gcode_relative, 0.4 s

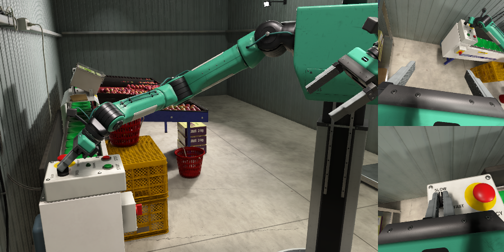R 624 -741 934, 52 -52 -68, -71 -70 0, 10. L 540 -24 1180, 23 -74 -63, -81 -51 30, 110. Camera 1273 37 1316, -85 -45 -27, -46 89 -1

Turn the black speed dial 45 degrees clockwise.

T1 G91 G1 X1.0 Y0.2 Z0.0 A-0.1 B0.1 C-13.3 S0.0
T2 G91 G1 X0.0 Y0.2 Z0.0
